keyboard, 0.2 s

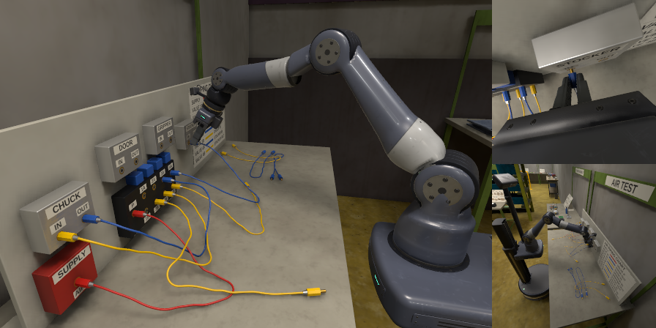R -168 281 931, -48 87 11, 22 0 98, 13. Base. Camera 458, 0 37 93, 100 0 0

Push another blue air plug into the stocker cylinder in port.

> a6 w1 x13
